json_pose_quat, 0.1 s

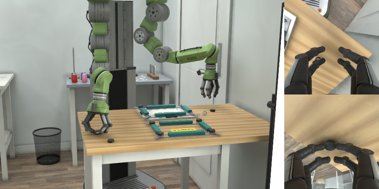R 485 -450 9, 14 -23 -96, 84 55 -1, 24, tips 18 -22 131, 18 17 131, -18 12 129, -18 -11 129. L 397 337 75, 0 0 -100, -18 98 0, 34, tips 19 25 146, 18 -25 147, -18 -25 147, -18 25 147. Base. Camera 1862 -1165 509, -80 56 -20, 57 82 0
{"right": {"position": [0.485, -0.450, 0.009], "rotation": [0.119, 0.470, 0.872, -0.067], "gripper": 0.024, "thumb": [0.018, -0.022, 0.131], "index": [0.018, 0.017, 0.131], "middle": [-0.018, 0.012, 0.129], "ring": [-0.018, -0.011, 0.129]}, "left": {"position": [0.397, 0.337, 0.075], "rotation": [0.001, -0.091, 0.996, -0.002], "gripper": 0.034, "thumb": [0.019, 0.025, 0.146], "index": [0.018, -0.025, 0.147], "middle": [-0.018, -0.025, 0.147], "ring": [-0.018, 0.025, 0.147]}, "base": [0.000, 0.000, 0.000]}

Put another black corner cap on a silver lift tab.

{"right": {"position": [0.483, -0.441, 0.027], "rotation": [0.118, 0.474, 0.870, -0.068], "gripper": 0.008, "thumb": [0.018, -0.020, 0.129], "index": [0.018, 0.014, 0.130], "middle": [-0.018, 0.014, 0.130], "ring": [-0.018, -0.012, 0.129]}, "left": {"index": [0.018, -0.025, 0.146]}}
